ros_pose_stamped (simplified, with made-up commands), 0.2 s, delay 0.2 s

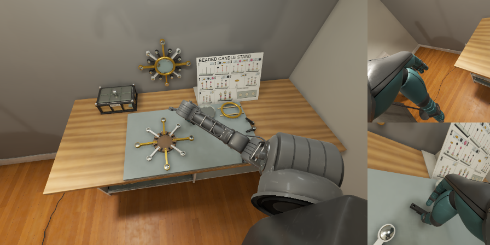R 371 -631 48, 0 0 -100, -8 -100 0, 10, tips 15 29 124, 16 64 125, 6 44 74, -10 40 66. L 548 119 442, 0 0 -100, -100 0 0, 96, tips 15 12 123, 21 -106 124, 4 -106 125, -13 -107 122. Base. Head -68 54. Camera 188 -68 815, 22 -55 -81, -93 -38 0
right_pose: {position: {x: 0.3713, y: -0.6306, z: 0.0484}, orientation: {x: -0.999, y: 0.038, z: -0.001, w: 0.001}}
right_gripper: {position: 0.0105}
right_thumb: {thumb_x: 0.0152, thumb_y: 0.0285, thumb_z: 0.1243}
right_index: {index_x: 0.0156, index_y: 0.0644, index_z: 0.1252}
right_middle: {middle_x: 0.0061, middle_y: 0.0436, middle_z: 0.0744}
right_ring: {ring_x: -0.0100, ring_y: 0.0404, ring_z: 0.0665}
left_pose: {position: {x: 0.5479, y: 0.1190, z: 0.4424}, orientation: {x: 0.707, y: -0.707, z: 0.000, w: 0.000}}
left_gripper: {position: 0.0960}
left_thumb: {thumb_x: 0.0150, thumb_y: 0.0120, thumb_z: 0.1231}
left_index: {index_x: 0.0211, index_y: -0.1056, index_z: 0.1242}
left_middle: {middle_x: 0.0040, middle_y: -0.1062, middle_z: 0.1253}
left_ring: {ring_x: -0.0126, ring_y: -0.1069, ring_z: 0.1215}
base: {forward: 0.0000, left: 0.0000, turn_left: 0.000}
head: {pan: -1.184, tilt: 0.940}

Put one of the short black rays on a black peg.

right_pose: {position: {x: 0.3712, y: -0.6301, z: 0.0320}, orientation: {x: -0.999, y: 0.042, z: -0.001, w: 0.001}}
right_gripper: {position: 0.0087}
right_thumb: {thumb_x: 0.0152, thumb_y: 0.0310, thumb_z: 0.1243}
right_index: {index_x: 0.0155, index_y: 0.0625, index_z: 0.1252}
right_middle: {middle_x: 0.0060, middle_y: 0.0439, middle_z: 0.0741}
right_ring: {ring_x: -0.0100, ring_y: 0.0405, ring_z: 0.0665}
left_pose: {position: {x: 0.5479, y: 0.1191, z: 0.4423}, orientation: {x: 0.707, y: -0.707, z: 0.000, w: 0.000}}
base: {forward: -0.0001, left: 0.0000, turn_left: 0.000}
